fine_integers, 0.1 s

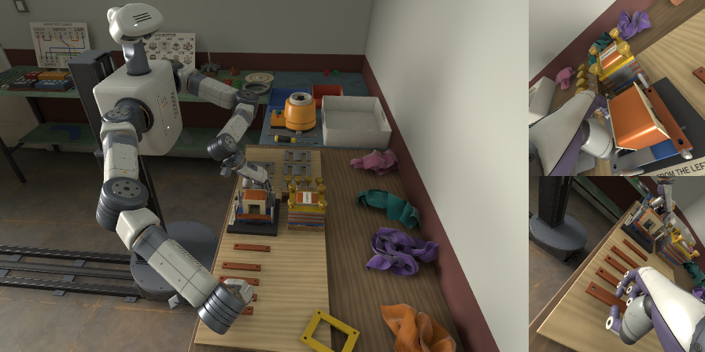R 452 -604 37, 0 -1 -100, 0 100 -1, 6, tips 19 33 106, 20 62 108, 6 45 63, -10 43 56, -22 42 51. L 466 -198 69, 0 -2 -100, -99 -11 0, 22, tips 14 -29 123, 23 -64 124, 7 -68 125, -10 -43 56, -22 -42 51. Base. Camera 590 -1033 807, -9 79 -61, 99 10 -2
45186,-60435,3722,68,31406,-84,568,1870,3276,10614,2044,6197,10800,633,4491,6275,-973,4273,5551,-2187,4162,5056,46600,-19759,6874,23367,-20843,179,2193,1389,-2872,12313,2263,-6371,12409,716,-6759,12497,-996,-4332,5557,-2176,-4201,5091,0,0,0

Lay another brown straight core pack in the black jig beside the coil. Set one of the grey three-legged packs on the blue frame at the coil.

45140,-60439,3778,68,31403,-81,0,2111,4993,9625,2130,4480,9614,635,4500,6277,-982,4292,5519,-2117,4080,5127,46600,-19763,6775,23365,-20858,170,746,1739,-5272,11463,2192,-5384,12070,598,-5411,11948,-1002,-4296,5646,-2126,-4158,5134,-6,1,0
